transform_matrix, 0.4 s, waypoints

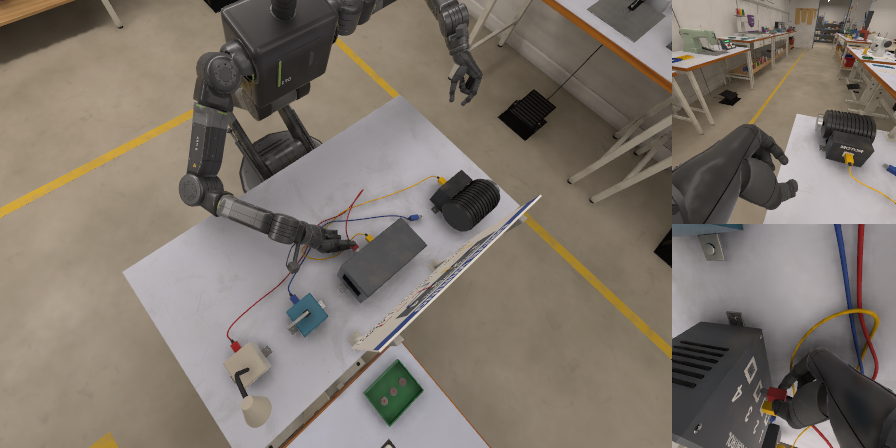R 616 -188 49, 61 79 -3, -4 0 -100, 3, tips 15 34 125, 16 59 126, 7 45 63, -10 43 56, -22 42 51. L 483 366 191, 33 -52 -79, -84 -54 0, 12, tips 15 -28 125, 15 -66 125, 6 -43 74, -10 -40 66, -21 -39 59. Base. Camera 752 -457 928, -23 29 -93, 64 77 9
right matrix: 0.788 -0.040 0.614 0.616 -0.615 -0.004 0.789 -0.188 -0.029 -0.999 -0.028 0.049; gripper: 0.003; thumb: 0.015 0.034 0.125; index: 0.016 0.059 0.126; middle: 0.007 0.045 0.063; ring: -0.010 0.043 0.056; little: -0.022 0.042 0.051
left matrix: 0.426 -0.841 0.333 0.483 -0.661 -0.541 -0.520 0.366 0.617 0.001 -0.787 0.191; gripper: 0.012; thumb: 0.015 -0.028 0.125; index: 0.015 -0.066 0.125; middle: 0.006 -0.043 0.074; ring: -0.010 -0.040 0.066; little: -0.021 -0.039 0.059
base: 0.000 0.000 0.000

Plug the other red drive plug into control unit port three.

right matrix: 0.788 -0.045 0.614 0.625 -0.615 0.000 0.789 -0.187 -0.036 -0.999 -0.028 0.050; gripper: 0.000; thumb: 0.017 0.050 0.120; index: 0.018 0.042 0.120; ring: -0.011 0.043 0.055; little: -0.021 0.041 0.052
left ring: -0.010 -0.040 0.065
